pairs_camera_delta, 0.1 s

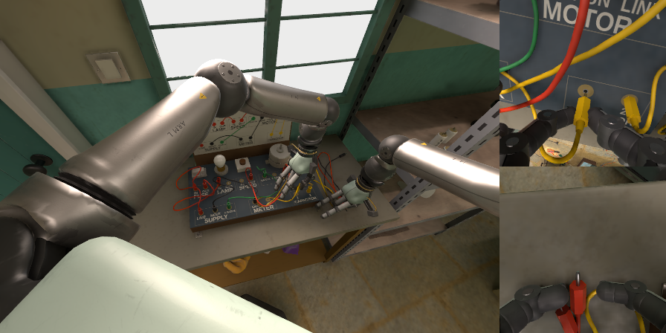R 356 157 747, -9 65 75, -97 11 -22, 22, tips 0 -21 129, 23 102 129, 0 19 131, -23 102 129. L 178 75 716, -3 81 59, 94 -18 29, 5, tips 0 11 144, 23 -78 145, 0 -12 146, -23 -78 145. Base. Head 22 50. Camera 683, 0 -64 -77

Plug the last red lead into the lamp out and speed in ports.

R: position x=+0 y=+1 z=+2 grip=+1 thumb thumb_x=+0 thumb_y=+0 thumb_z=+0 index index_x=+0 index_y=+0 index_z=+1 middle middle_x=+0 middle_y=-1 middle_z=+0 ring ring_x=+0 ring_y=+1 ring_z=+0 | L: position x=-1 y=+2 z=+2 grip=-5 thumb thumb_x=+0 thumb_y=-26 thumb_z=-15 index index_x=+0 index_y=-1 index_z=+0 middle middle_x=+0 middle_y=+38 middle_z=-25 ring ring_x=+0 ring_y=+0 ring_z=+0 | base forward=+0 left=+0 turn_left=+0.0
